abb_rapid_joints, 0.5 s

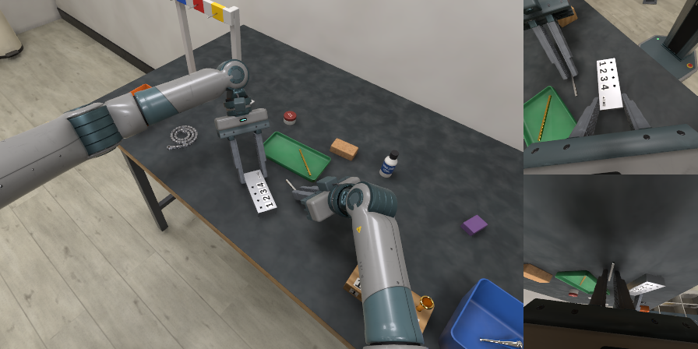R joints 62 11 -61 65 -99 60 -39, 753 107 797, 15 69 -71, -98 21 0, 13. L joints 64 30 -52 54 93 -99 85, 702 233 800, -23 -53 -82, -91 41 0, 50. Torso joints 637. Camera 344 -168 1466, 44 45 -78, 72 -69 1
T_ROB_R: MoveAbsJ [61.6,10.5,-60.8,64.6,-98.6,59.7,-39.3], vmax, fine, tool0;
T_ROB_R: g_MoveTo 13.5;
T_ROB_L: MoveAbsJ [64.3,29.9,-52.3,54.1,93.2,-98.8,85.5], vmax, fine, tool0;
T_ROB_L: g_MoveTo 49.9;
Set_torso [637.1];

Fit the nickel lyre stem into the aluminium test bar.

T_ROB_R: MoveAbsJ [61.7,10.5,-60.9,64.7,-98.6,59.8,-39.1], vmax, fine, tool0;
T_ROB_R: g_MoveTo 0.4;
T_ROB_L: MoveAbsJ [64.2,29.9,-52.3,54.1,93.2,-98.7,85.5], vmax, fine, tool0;
T_ROB_L: g_MoveTo 39.7;
